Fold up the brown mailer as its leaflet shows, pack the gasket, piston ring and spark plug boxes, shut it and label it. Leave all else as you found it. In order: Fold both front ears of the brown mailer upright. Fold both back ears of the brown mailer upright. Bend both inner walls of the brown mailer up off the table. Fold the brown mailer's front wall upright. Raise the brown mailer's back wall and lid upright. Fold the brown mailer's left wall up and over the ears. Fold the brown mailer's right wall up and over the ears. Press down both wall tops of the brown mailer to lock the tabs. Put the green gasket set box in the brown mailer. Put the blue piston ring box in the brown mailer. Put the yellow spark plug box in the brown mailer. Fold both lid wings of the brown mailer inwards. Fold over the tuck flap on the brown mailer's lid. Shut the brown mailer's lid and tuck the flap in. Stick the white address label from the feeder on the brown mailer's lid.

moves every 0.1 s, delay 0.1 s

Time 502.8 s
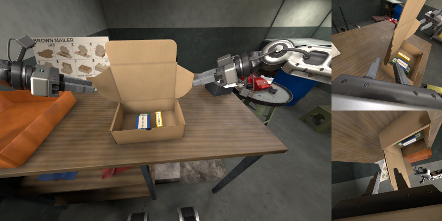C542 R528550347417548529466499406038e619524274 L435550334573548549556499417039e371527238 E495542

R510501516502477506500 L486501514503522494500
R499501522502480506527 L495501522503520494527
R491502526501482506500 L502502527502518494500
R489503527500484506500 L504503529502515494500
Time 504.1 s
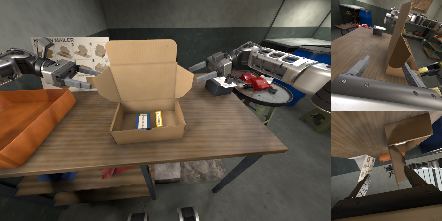C542 R527550361407534487513500401092e597533298 L431551349593534512513500401092e385531270 E495542

R493501499 L507500501
R490501497 L510501501
R489501497500501500500 L512502501
R489501495 L513501498
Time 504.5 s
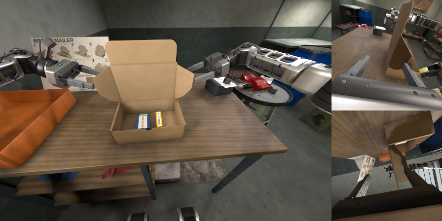C542 R525551361407534487513500401092e597533298 L434551349593534512513500401092e385531270 E495542

R488501489 L515500493
R487500486 L516500489
R486500485 L517500488e494497491
R485500486e505496496 L517500490e496496494
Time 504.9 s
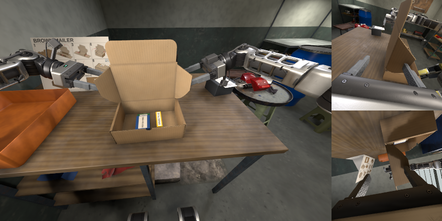C542 R519551357407534489512500401092e599533297 L440551347593534512513500401092e383531268 E495542

R484500488 L518500492
R482500489500500500492 L519500494500500500492
R482500490 L520500495
R482500491500500500476 L520500495500500500475
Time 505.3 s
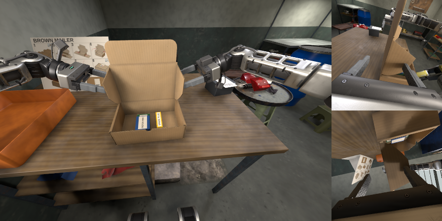C542 R512551351407534488512500401090e601532295 L448551343593534512513500401090e382530266 E495542

R482501492 L520500496
R481500494500500500478 L520500499500500500479
R480500498 L520500503
R481500504500500500464 L517500508500500500464
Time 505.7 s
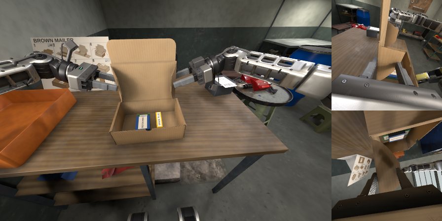C542 R505551347407534488513500401044e599532297 L457551342593534512512500401044e383530267 E495542

R483500510 L514500513
R488500509 L509500512
R491500503 L508500506
L507500501500500500495
